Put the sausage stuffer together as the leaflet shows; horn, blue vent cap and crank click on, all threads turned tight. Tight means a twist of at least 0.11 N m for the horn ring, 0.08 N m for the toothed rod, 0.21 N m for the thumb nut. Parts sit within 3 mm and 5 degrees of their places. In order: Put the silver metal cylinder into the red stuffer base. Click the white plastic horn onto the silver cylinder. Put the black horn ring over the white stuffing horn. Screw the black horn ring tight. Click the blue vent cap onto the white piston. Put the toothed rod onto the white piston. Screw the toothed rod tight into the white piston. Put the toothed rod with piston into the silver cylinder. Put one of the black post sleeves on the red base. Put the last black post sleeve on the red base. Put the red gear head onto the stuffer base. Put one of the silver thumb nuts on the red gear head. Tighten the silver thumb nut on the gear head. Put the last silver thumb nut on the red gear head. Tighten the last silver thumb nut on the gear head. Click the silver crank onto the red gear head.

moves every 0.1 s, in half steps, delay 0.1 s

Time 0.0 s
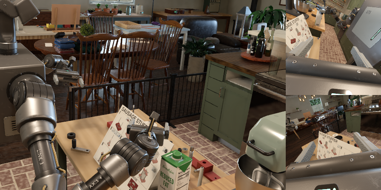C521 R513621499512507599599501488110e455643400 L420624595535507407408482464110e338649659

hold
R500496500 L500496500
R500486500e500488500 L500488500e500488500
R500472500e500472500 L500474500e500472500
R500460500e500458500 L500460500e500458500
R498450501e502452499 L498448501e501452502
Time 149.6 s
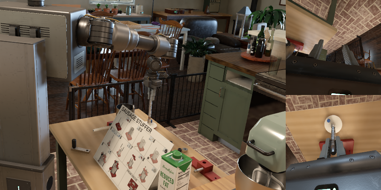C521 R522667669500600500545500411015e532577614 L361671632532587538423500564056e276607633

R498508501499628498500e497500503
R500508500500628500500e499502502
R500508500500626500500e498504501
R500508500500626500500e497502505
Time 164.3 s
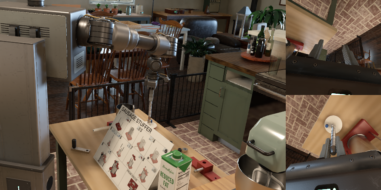C521 R522667669500600500464500407015e532577615 L361671632532586539423500564056e276607633

R498510501500626500500e498510499
R500510500500626500500e499504498
R500510500500626500500e499496504
R500510500500626500500
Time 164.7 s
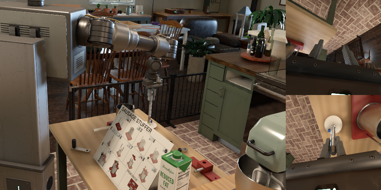C521 R522667669500600500407500463015e532577614 L361671632532586539423500564056e276607633

R500510500500626500500e499506498
R500508500500624500500e498508501
R500506500500604500500e499504502
R500504500500578500500
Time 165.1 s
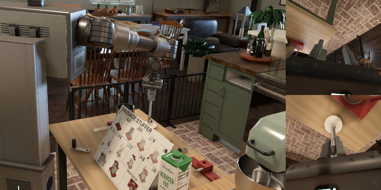C521 R522667669500600500408500540015e532578614 L361671632532586539423500564056e276607633

R500504500500544500500
R500504500500520500500
hold
hold
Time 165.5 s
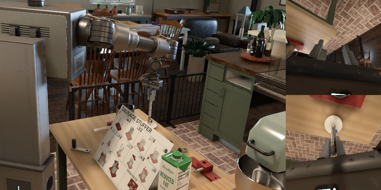C521 R522667669500600500418500557015e532578614 L361671632532587538423500564056e276607633

R500504500500500500512
hold
hold
hold
R500500500500496500500
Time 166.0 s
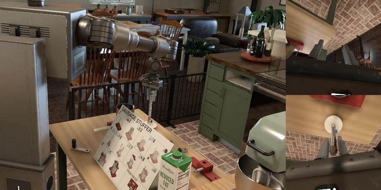C521 R522668669500600500418500557027e532579614 L361671632532587538423500564056e276607633

R500498500500476500500
R498498501500450500500e500486506
R498498501500418500500
R500500500500394500500
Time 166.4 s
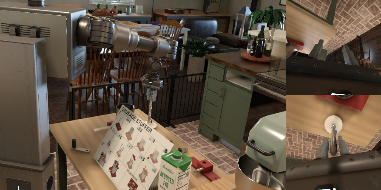C521 R522668669500600500408500539027e532577615 L361671632532587538423500564056e276607633

R500500500500378500500
R502500499500376500500
R500498500500376500500e500476508
R500500500500376500500
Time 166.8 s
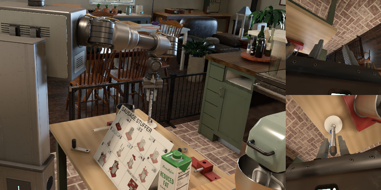C521 R522668670500600500407500462027e533573615 L361671632532587538423500564056e276607633

R498500501500374500500
R500500500500374500500
R500498500500374500500
R502498499500374500500e498474507
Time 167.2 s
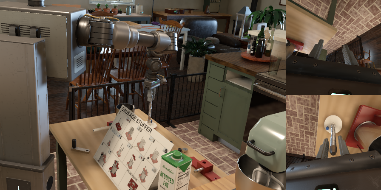C521 R522668669500600500465500406027e532570617 L361671632532587538423500564056e276607633

R499500498500376500500
R500500500500374500500
R500500500500374500500
R500498500500374500500e493472512
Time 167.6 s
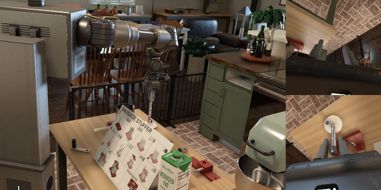C521 R522668669500600500546500411027e531565619 L361671632532587538423500564056e276607633

R500500500500374500500
R500500500500376500500
R500500500500376500500e497490503
R500498500500376500500
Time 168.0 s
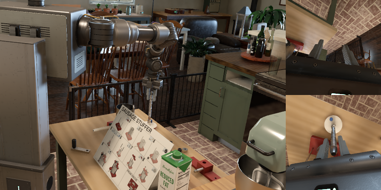C521 R522668669500600500596500473027e530561621 L361671632532587538423500564056e276607633

R500498500500374500500e500498500
R500498500500374500500e501500498
R499500498500374500500
R500500500500378500500e501502498
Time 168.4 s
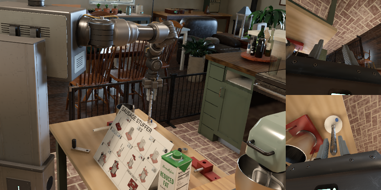C521 R522667669500600500585500553027e530560621 L361671632532587538423500564056e276607633

R500500500500398500500
R500500500500424500500
R500500500500458500500
R500500500500482500500
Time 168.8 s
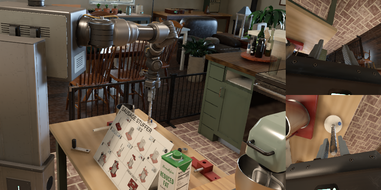C521 R522668669500600500537500593027e530560621 L361671632532587538423500564056e276607633

hold
hold
R500500500500500500473
hold
hold
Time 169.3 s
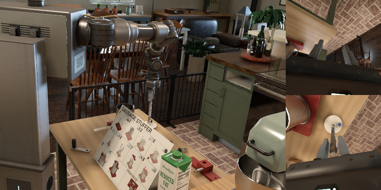C521 R522668669500600500534500594027e530560621 L361671632532587538423500564056e276607633

hold
hold
hold
R500500500500504500500
R500502500500524500500
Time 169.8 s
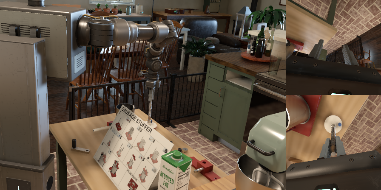C521 R522668669500600500534500594015e530560621 L361671632532587538423500564056e276607633

R500504500500550500500
R500506500500582500500
R500508500500606500500
R500508500500622500500
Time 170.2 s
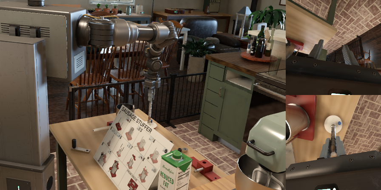C521 R522668669500600500566500575015e531563620 L361671632532587538423500564056e276607633

R500508500500626500500
R500508500500628500500
R500508500502628499500
R500508500502628499500
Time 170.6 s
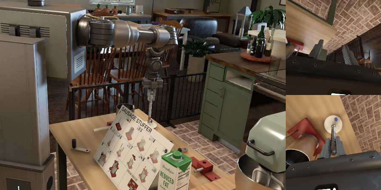C521 R522668669500600500600500503015e532568618 L361671632532587538423500564056e276607633

R500508500502626499500e504522491
R500508500502626499500e502520493
R500508500502626499500
R500508500500628500500
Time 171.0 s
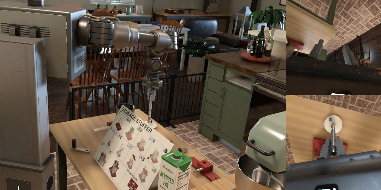C521 R522668669500600500570500428015e532571617 L361671632532587538423500564056e276607633

R500508500500626500500
R500508500500626500500
R500508500500624500500
R500508500500604500500
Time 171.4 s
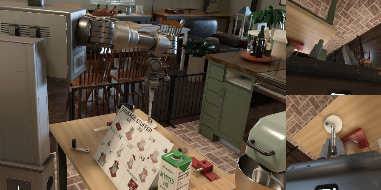C521 R522668669500600500495500400015e532576615 L361671632532587538423500564056e276607633

R500508500499578498500
R500508500499546498500
hold
hold
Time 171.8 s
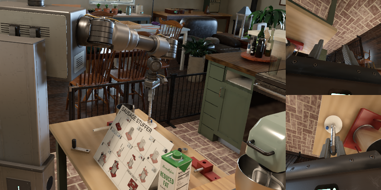C521 R522668670500600500451500413015e532578614 L361671632532586539423500564056e276607633

hold
R500510500499512498500
R500512500499522498500
R500512500500530500500
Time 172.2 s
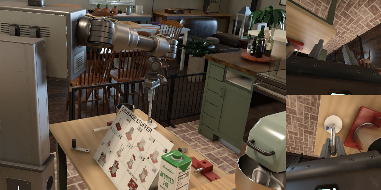C521 R522668670500600500446500416015e532578614 L361671632532586539423500564056e276607633

R500512500500532500500
R500512500500532500500
R500512500499532498500e498504501
R500512500499532498500e498502501
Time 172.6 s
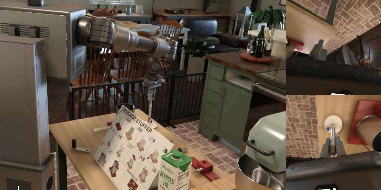C521 R522668669500600500430500428015e532579614 L361671632532586539423500564056e276607633

R500512500499532498500
R500512500500532500500
R500512500500532500500
R502512499499532498500e499500502
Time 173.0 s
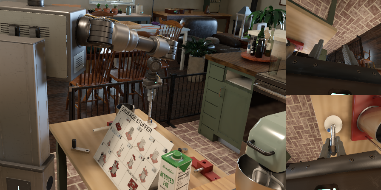C521 R522668669500600500417500444015e532579614 L361671632532586539423500564056e276607633

R502512499499530498500e499496504
R502512499500524500500
R502512499499518498500
R500512500499514498500
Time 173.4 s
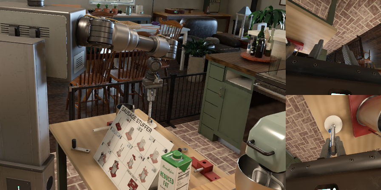C521 R522668669500600500409500459015e532578614 L361671632532586539423500564056e276607633

R502512499500512500500
R502512499500512500500
R502512499499510498500
R502512499499510498500
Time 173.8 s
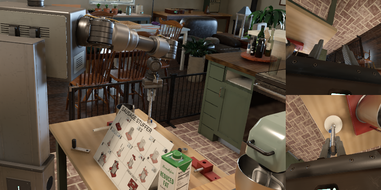C521 R522668669500600500406500467015e532578614 L361671632532586539423500564056e276607633

R502502501500500500500
hold
R502502501500496500500
hold
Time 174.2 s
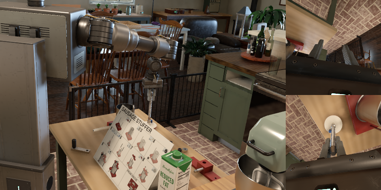C521 R522668669500600500405500467015e532578614 L361671632532587538423500564056e276607633

hold
R501484502e504484501
R501462502e510464499
R499434502500496500500e515442500
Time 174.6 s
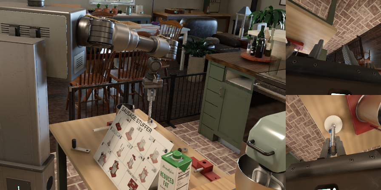C521 R522667669500600500406500467015e533576614 L361671632532587538423500564056e276607633

R495416497500486500500e516428499
R487414491500466500500e515418502
R482424487500444500500e512412499
R477436484500432500500e508414498
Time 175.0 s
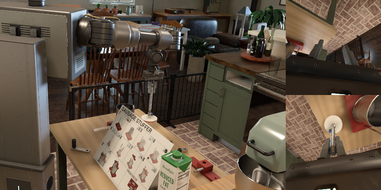C521 R521652669500600500411500454015e536561614 L361671632532587538423500564056e276607633

R479440485500428500500e505424496
R479442483500426500500e506440492
R477440484500426500500e502450493
R477440484502426499500e498442494
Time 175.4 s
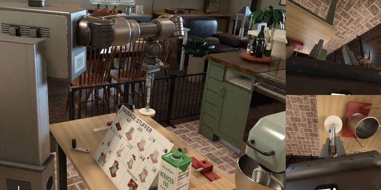C521 R517641666500600500443500418015e537549613 L361671633532587538423500564056e276607633

R477442486502428499500e496444495
R477440486502426499500e498450492
R477442484500428500500e498460492
R477440484500428500500e499460490
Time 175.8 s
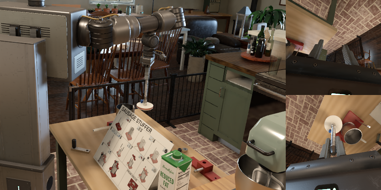C521 R512630663500600500489500401015e537539611 L361671632532587538423500564056e276607633

R477442484500428500500e497460490
R477444484500426500500e493452491
R477450484500426500500e488446493
R477454484500426500500e490452493
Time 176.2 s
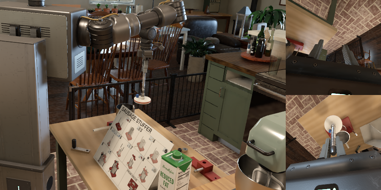C521 R508620660500600500537500407015e536530610 L361671632532587538423500564056e276607633

R477462486502428499500e491464492
R477468486502428499500
R477474484500426500500
R477480484500426500500
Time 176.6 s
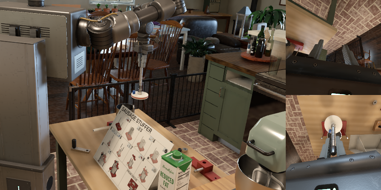C521 R504614657500600500576500435015e534524608 L361671632532587538423500564056e276608633

R477486486500428500500
R477494486500428500500
R477498484500426500500e492488502
R477504484500428500500e493490504
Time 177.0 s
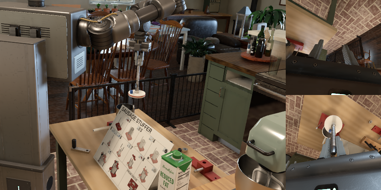C521 R499612654500600500598500478015e534523608 L361671632532587538423500564056e276608633

R477504484500428500500e493492504
R479506483500428500500
R477506484500426500500
R477506484500426500500
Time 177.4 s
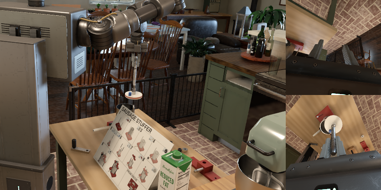C521 R495613652500600500597500526015e533522609 L361671632532587538423500564056e276608633

R477506484498426501500
R477506484498428501500
R477506486500428500500
R477506484500426500500
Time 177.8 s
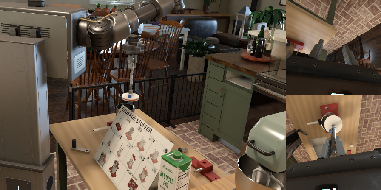C521 R491615649500600500573500568015e532522611 L361671632532587538423500564056e276608633

R479508483500426500500
R479514485500434500500
R482522489500444500500
R490530493500466500500
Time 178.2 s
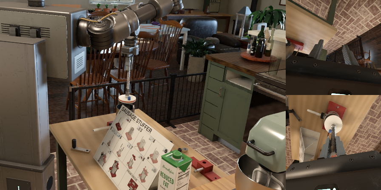C521 R487618646500600500535500594015e531524613 L361671632532587538423500564056e276608633

R495532497498486501500
R499524498
R499508498500500500500
hold
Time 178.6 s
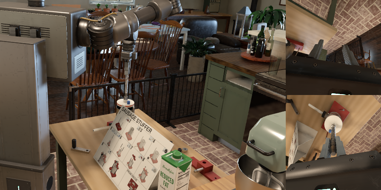C521 R486623645500600499525501597015e531527615 L361671633532587538423500564056e276608633

hold
hold
hold
hold
